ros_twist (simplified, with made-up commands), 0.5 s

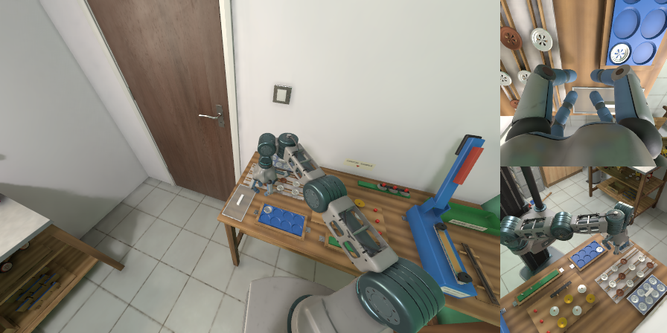R 535 186 69, -1 0 -100, -53 85 0, 41, tips 0 -30 158, 30 0 158, 0 30 157, -30 0 158. Base. Camera 21 175 713, 71 11 -70, 15 -99 0

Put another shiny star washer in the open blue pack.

twist: {linear: {x: 0.201, y: 0.074, z: -0.006}, angular: {x: 0.00, y: 0.00, z: 0.00}}
gripper: {position: 0.041}
thumb: {thumb_x: 0.000, thumb_y: 0.000, thumb_z: 0.000}
index: {index_x: 0.000, index_y: 0.000, index_z: 0.000}
middle: {middle_x: 0.000, middle_y: 0.000, middle_z: 0.000}
ring: {ring_x: 0.000, ring_y: 0.000, ring_z: 0.000}
cmd_vel: {linear: {x: 0.000, y: 0.000}, angular: {z: 0.000}}
